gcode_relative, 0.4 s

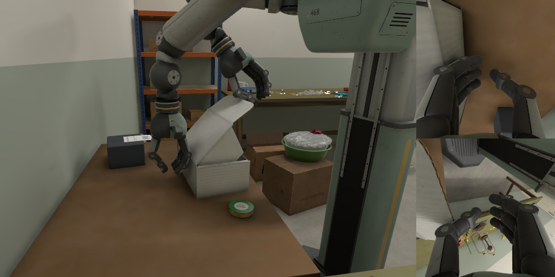R 323 -28 233, -52 32 -79, -86 -18 49, 13, tips 0 -16 145, 23 15 146, 0 14 147, -23 14 146. L 577 -20 58, -1 -1 -100, 100 -1 -1, 12, tips 0 16 145, 23 -14 147, 0 -14 146, -23 -15 146. Base. Camera 693 623 340, -31 -90 -30, -95 33 1

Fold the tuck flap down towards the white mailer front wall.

T1 G91 G1 X-0.7 Y0.4 Z-3.1 A0.1 B-1.9 C-0.7 S12.8
T2 G91 G1 X-0.2 Y1.1 Z0.2 A0.0 B0.0 C0.0 S13.1
